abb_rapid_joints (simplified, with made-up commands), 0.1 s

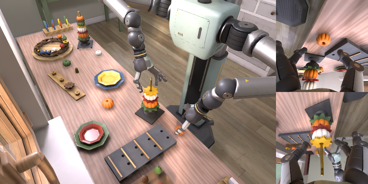R joints 110 32 -102 122 -51 8 12, 446 30 183, 7 47 -88, -99 14 -1, 74, tips 0 -48 145, 23 85 142, 0 44 147, -23 87 141. L joints 90 76 -101 130 -57 0 -16, 423 236 62, 16 -40 -90, 93 38 0, 86, tips 0 53 145, 23 -103 129, 0 -50 147, -23 -102 129. Torso joints 663. Base. Camera 977 561 839, -48 -55 -68, -75 66 -1
T_ROB_R: MoveAbsJ [110.0,32.1,-102.5,122.2,-51.1,7.7,12.5], v10, fine, tool0;
T_ROB_R: g_MoveTo 74.3;
T_ROB_R: Set_thumb [0.0,-48.5,145.2];
T_ROB_R: Set_index [23.0,85.0,141.9];
T_ROB_R: Set_middle [0.0,43.5,147.0];
T_ROB_R: Set_ring [-23.0,87.3,140.7];
T_ROB_L: MoveAbsJ [89.8,75.8,-101.2,129.6,-56.9,-0.4,-16.2], v10, fine, tool0;
T_ROB_L: g_MoveTo 85.7;
T_ROB_L: Set_thumb [0.0,53.4,145.4];
T_ROB_L: Set_index [23.0,-102.6,129.1];
T_ROB_L: Set_middle [0.0,-50.0,146.9];
T_ROB_L: Set_ring [-23.0,-102.4,129.0];
Set_torso [663.0];
Set_base [0.0,0.0,0.0];

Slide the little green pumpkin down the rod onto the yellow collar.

T_ROB_R: MoveAbsJ [112.1,39.1,-103.7,125.6,-51.8,9.5,10.4], v300, fine, tool0;
T_ROB_R: g_MoveTo 81.7;
T_ROB_R: Set_thumb [0.0,-51.1,145.1];
T_ROB_R: Set_index [23.0,99.5,131.7];
T_ROB_R: Set_middle [0.0,48.1,146.9];
T_ROB_R: Set_ring [-23.0,99.3,131.7];
T_ROB_L: MoveAbsJ [89.9,75.8,-101.2,129.7,-56.9,-0.4,-16.1], v10, fine, tool0;
T_ROB_L: g_MoveTo 86.2;
T_ROB_L: Set_thumb [0.0,53.0,145.4];
T_ROB_L: Set_index [23.0,-102.5,129.2];
T_ROB_L: Set_middle [0.0,-50.4,146.8];
T_ROB_L: Set_ring [-23.0,-102.5,128.9];
Set_base [0.0,-0.1,0.0];
